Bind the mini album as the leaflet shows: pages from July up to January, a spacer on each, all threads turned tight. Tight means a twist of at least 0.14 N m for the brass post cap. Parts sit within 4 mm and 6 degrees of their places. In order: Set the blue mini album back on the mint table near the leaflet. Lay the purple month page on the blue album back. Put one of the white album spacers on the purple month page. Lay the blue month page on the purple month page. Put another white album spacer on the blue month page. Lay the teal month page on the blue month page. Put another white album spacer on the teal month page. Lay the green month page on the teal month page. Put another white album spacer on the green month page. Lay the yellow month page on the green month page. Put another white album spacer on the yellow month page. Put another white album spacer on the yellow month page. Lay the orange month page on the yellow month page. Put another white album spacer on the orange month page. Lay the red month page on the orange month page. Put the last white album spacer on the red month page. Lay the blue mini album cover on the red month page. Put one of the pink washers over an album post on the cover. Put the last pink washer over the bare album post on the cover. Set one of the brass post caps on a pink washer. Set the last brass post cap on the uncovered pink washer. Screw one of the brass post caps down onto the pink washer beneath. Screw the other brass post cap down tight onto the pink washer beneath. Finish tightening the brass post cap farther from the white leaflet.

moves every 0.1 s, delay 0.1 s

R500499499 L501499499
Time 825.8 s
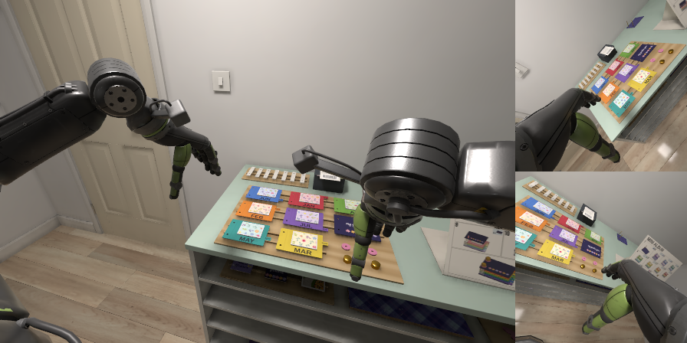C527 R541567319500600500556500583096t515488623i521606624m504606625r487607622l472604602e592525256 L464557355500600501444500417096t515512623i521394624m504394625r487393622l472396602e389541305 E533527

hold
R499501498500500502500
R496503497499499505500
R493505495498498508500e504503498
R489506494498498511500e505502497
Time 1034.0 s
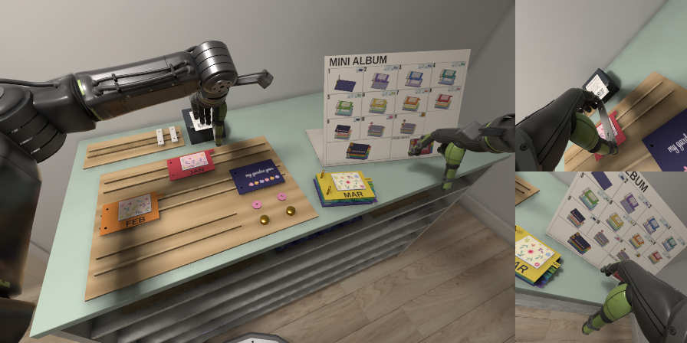C545 R600593347500600500492500600096t515488623i524606624m506606625r490540566l479539559e627551252 L471584373486599497527501404083t515502625i521402626m504406626r488407622l472406608e415541315 E506546

L548499479499503500500e535496508
L547499480500503499500
L547499480500503499500
L548499479500503500500
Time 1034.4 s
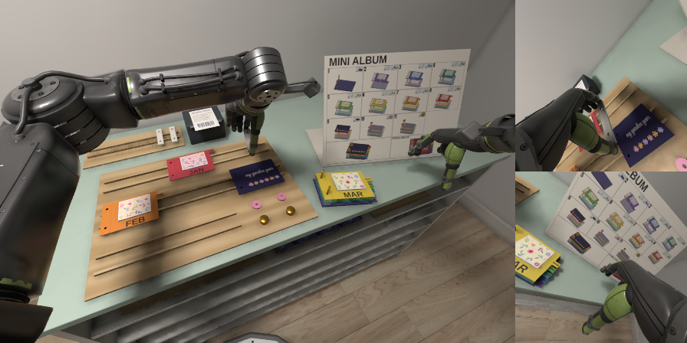C545 R600593347500600500492500600096t515488623i524606624m506606625r490540566l479539559e627551252 L492584364486599497522500402083t515502625i521402626m504406626r488407622l472406608e430540319 E506546

L548500479500503500500
L548502480500503500500e544498498
L547506480500503500500
L544511481500503500500
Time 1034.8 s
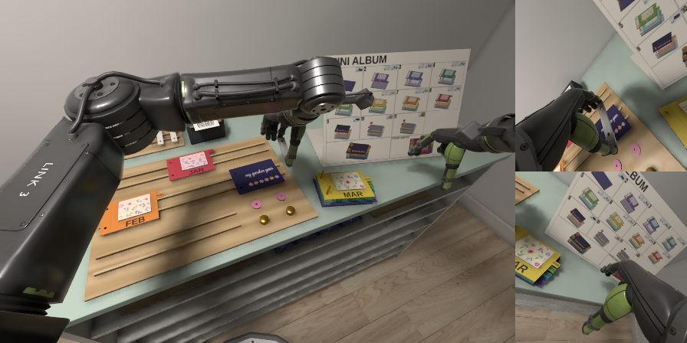C545 R599593347500600500492500600096t515488623i524606624m506606625r490540566l479539559e627551252 L514585356486599498518500402083t515502625i521402626m504406626r488407622l472406608e449540320 E506546

L538516483
L531518486500502499500
L523516489500502499500
L515513492
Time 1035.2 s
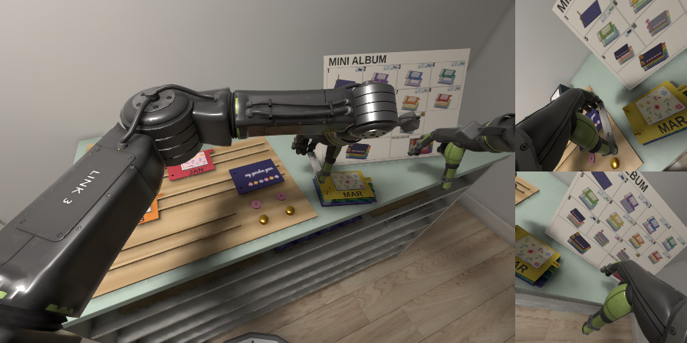C545 R599592347500600500492500600096t515488623i524606624m506606625r490540566l479539559e627551252 L531592349486599498514500401083t515502625i521402626m504406626r488407622l472406608e464544317 E506546

L509508495500501500500
hold
hold
hold
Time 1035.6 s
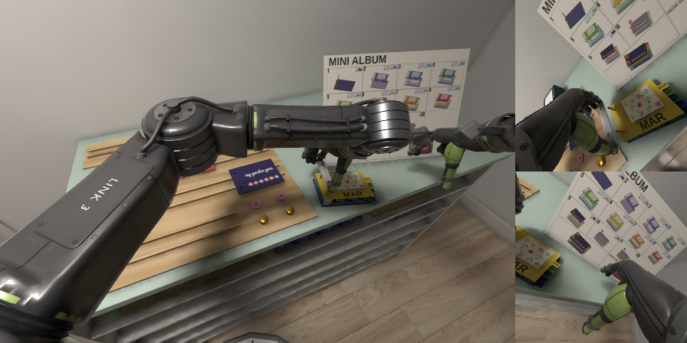C545 R599592347500600500492500600096t515488623i524606624m506606625r490540566l479539559e627551252 L537596347485599498513500401083t515502625i521402626m504406626r488407622l472406608e469546316 E506546

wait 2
R498498500 L498499500
hold
L498499499
hold
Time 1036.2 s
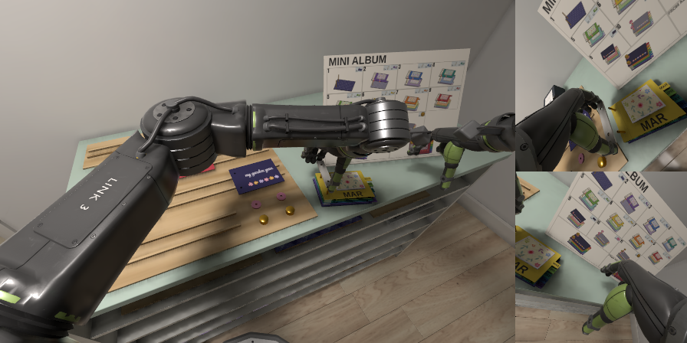C545 R599592347500600500492500600096t515488623i524606624m506606625r490540566l479539559e627551252 L536596347486599498513500401083t515502625i521402626m504406626r488407622l472406608e469546316 E506546

hold
L502500499501500499500
L505502500502501498500
L505505500502501498500
L503505500
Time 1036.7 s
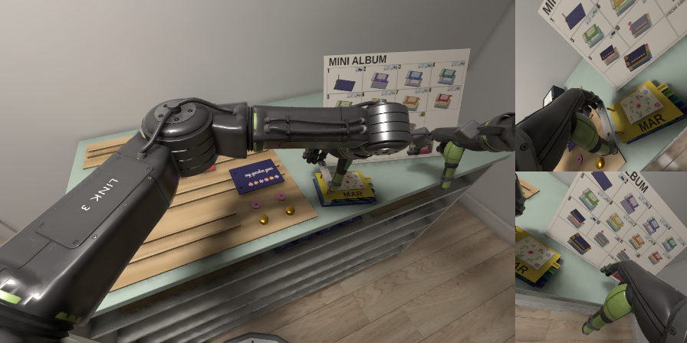C545 R599592347500600500492500600096t515488623i524606624m506606625r490540566l479539559e627551252 L537596347487599499512501401083t515502625i521402626m504406626r488407622l472406608e469547316 E506546

R499499499 L501505499
L499505499e502499499
L499506499e501499499
L499504499e501503500
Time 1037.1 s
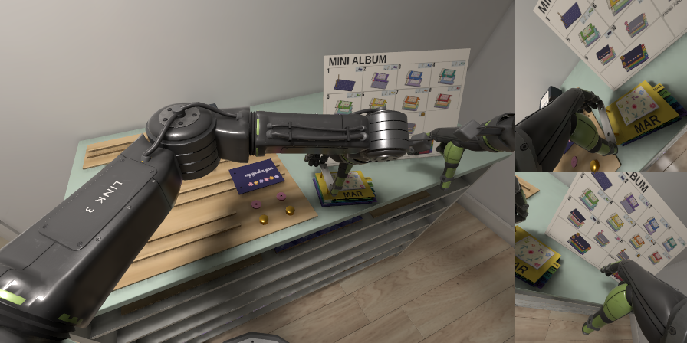C545 R599592347500600500492500600096t515488623i524606624m506606625r490540566l479539559e627551252 L539599347488599500512502401083t515502625i521402626m504406626r488407622l472406608e470548315 E506546

Re501498499 L499502499
hold
hold
hold
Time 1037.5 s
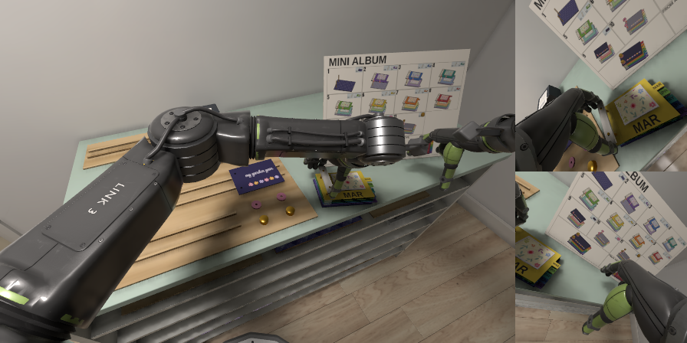C545 R599593347500600500492500600096t515488623i524606624m506606625r490540566l479539559e627551252 L539601347488599500512502401083t515502625i521402625m504406626r488407622l472406608e470550315 E506546

hold
hold
L499503499
L499508499
L499510499e501504500
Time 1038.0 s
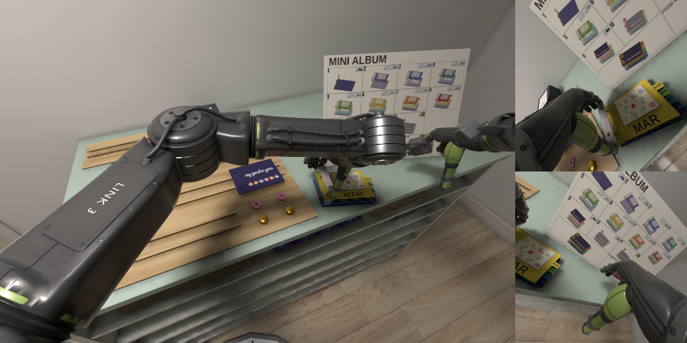C545 R599592347500600500492500600096t515488623i524606624m506606625r490540566l479539559e627551252 L539602347488599500512502401083t515502625i521402625m504406626r488407622l472406608e470550315 E506546

L499510499e501503500
L499505499e501502499
L499501499e501501500
hold
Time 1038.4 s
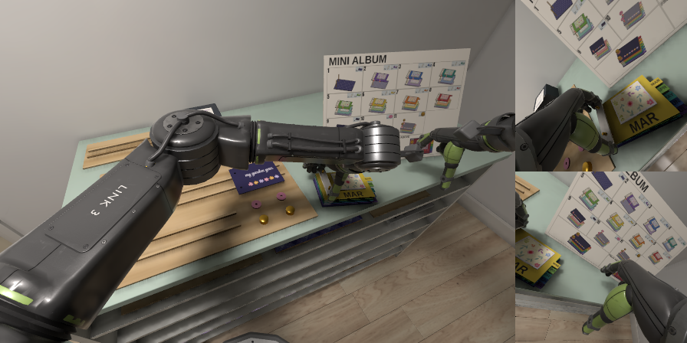C545 R599592347500600500492500600096t515488623i524606624m506606625r490540566l479539559e627551252 L538605347488599500512502401083t515502625i521402625m504406626r488407622l472406608e470551315 E506546

hold
R499498499 L499498499t502492501i499510501
R499498499t500505501i500497501m500497500r500500499 L499496499t501497501i500503501
Rt500502501i500498501r499500500 L499490499t500501500i500499500m500499500r500499500l500499500
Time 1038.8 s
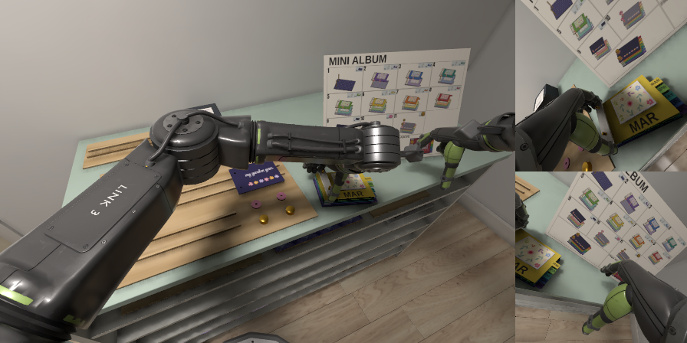C545 R599592347500600500492500600096t515488623i524606624m506606625r490540566l479539559e627551252 L538605347488599500512502401083t516502625i521402625m504406626r488407622l472406608e470551315 E506546

R499498499t500507502i500496501m500495500r500500499 L499482499t499503500i500498501m500496500r500496500l500497499
Rt500499500i500499500m500499500r500500501 L496472500t499504500i500498500m500494500r500494500l500495498
R498498499i500501500 L492464502500499500500t499508498i500494499m500489500r500487500l500490495
R491499499 L480463508500498500500t500508498
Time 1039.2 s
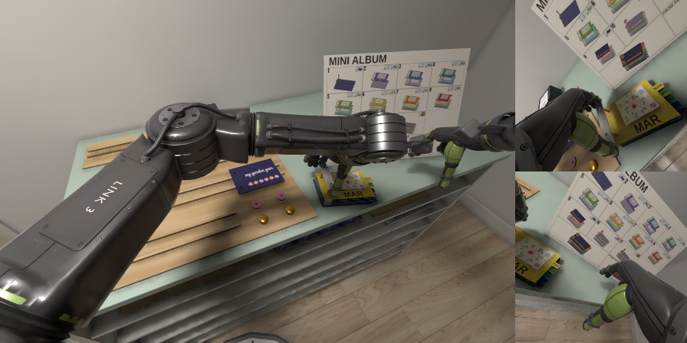C545 R599592347500600500492500600093t515493625i523599626m506602625r490540566l479539559e627551252 L538598347488599500512502401091t515506625i521399626m504402626r488404622l472404607e469547316 E506546

R482499500m500501500 L468466514500497500500t500505499i500496499l500494497e476481506
R471499500 L457477519500496500500e466486508
R463499499 L451490520500497500500e460494508
R455499499501501499500 L449498521500497500500e457499506
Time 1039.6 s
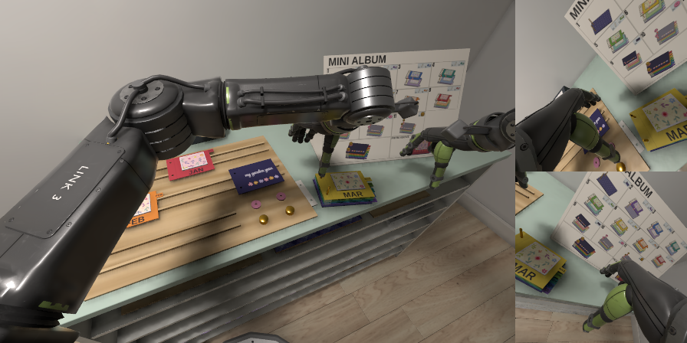C545 R592592347500600500492500600096t515490624i523602626m506603625r490540566l479539559e626551255 L526585353488599500516502401096t515512623i521394624m504394626r488393622l472396602e458540318 E506546

R450499500 L449499522501497500500
R447498500 L449498522501496500500
R446499499e483496531 L448499522500496501500
R446499499500501500500 L449500521500497501500
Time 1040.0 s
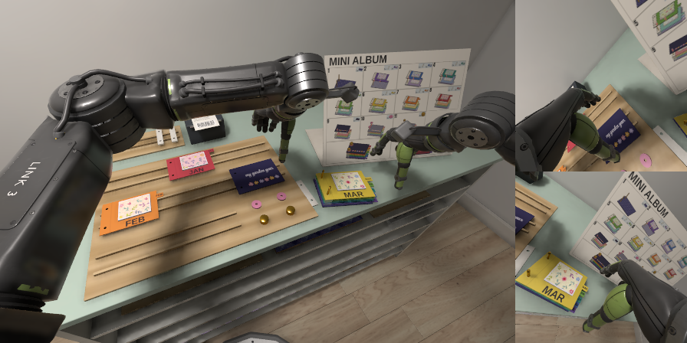C545 R571592347501600501493499600096t515490624i523602626m506604625r490540567l479539559e622551265 L504584363488599500521502402096t515512623i521394624m504394626r488393622l472396602e439540320 E506546

R445498500 L449499521500497500500
R445499500 L450499522500497500500e466499493
R445499500 L449499522501496500500
R447499500500501500500e467497535 L449498521501496500500
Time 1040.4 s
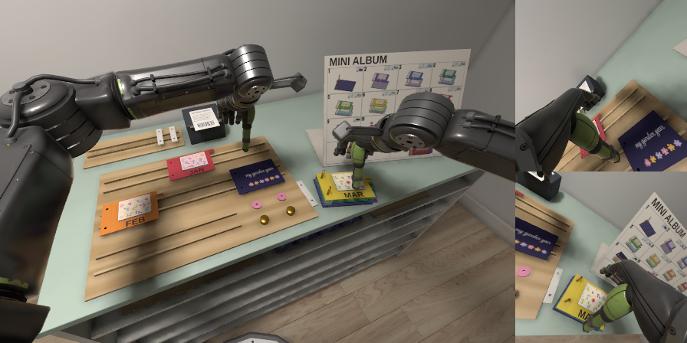C545 R548592348501600501494500600096t515490624i523602626m506604625r490540567l479539559e612550280 L482585372487599499526502403096t515512623i521394624m504394626r488393622l472396602e423541318 E506546

R446498500e463495534 L449499522500497500500
R446498499e459495532 L450499522500497500500
R447499499e457498529 L450500521500497501500
R447499500501501500500e456499526 L450499521501496501500
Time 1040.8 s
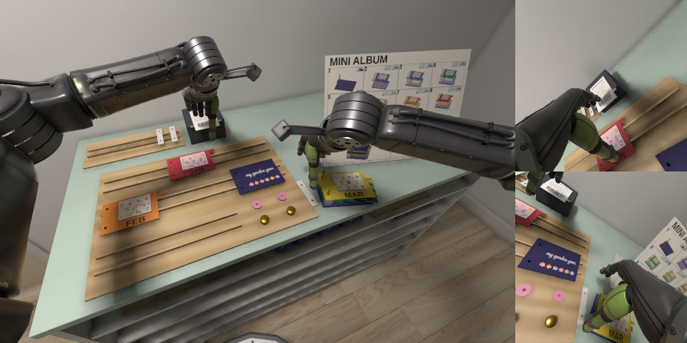C545 R524592348501600500495500600096t515490624i523602626m506604625r490540567l479539559e597548295 L460584382488599498531502405096t515512623i521394624m504394626r488393622l472396602e411542313 E506546

R446499500e451499524 L450501521501496500500
R447500499e452498519 L452508521501497500500
R446499499 L452513521501497500500
R447500499500501501500 L456521518500497500500
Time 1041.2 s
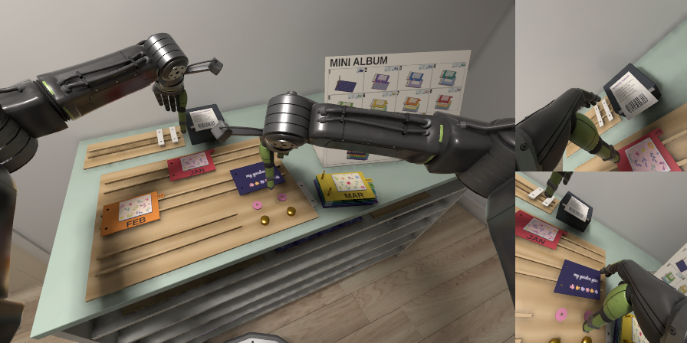C545 R501592348501600501496499600096t515490624i523602626m506604625r490540567l479539559e576547305 L438586392487599498536503407096t515512623i521394624m504394626r488393622l472396602e404543310 E506546

R448500500 L461523517501496500500e496509498
R451508500 L468526514501497501500
R454514500 L474522511501498501500
R461517499501501500500 L482517508501498501500
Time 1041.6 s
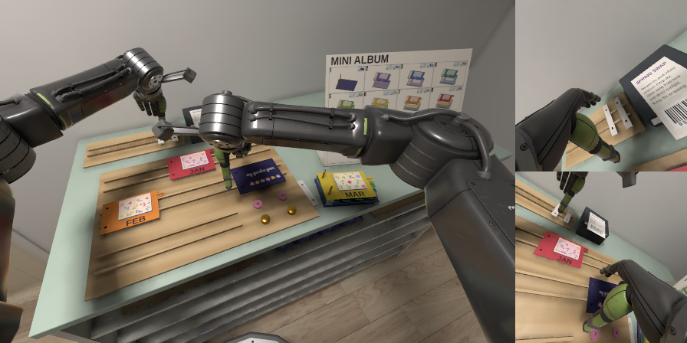C545 R477594349501600500497500600096t515490624i523602626m506604625r490540567l479539559e554548309 L420596400487599497540502408096t515512623i521394624m504394626r488393622l472396602e402548309 E506546

R470516499e467506498 L488511505
R479514499 L495505502
R486510499 L499500499500499500500
R493505498
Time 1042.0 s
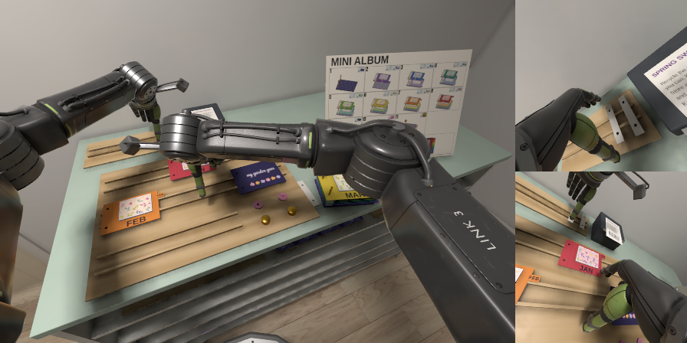C546 R463602349501600501498499600096t515490624i523602626m506604625r490540567l479539559e539551308 L414603403486599497541503409096t515512623i521394624m504394626r488393622l472396602e403551309 E506546

R499500499
L502498499
hold
hold
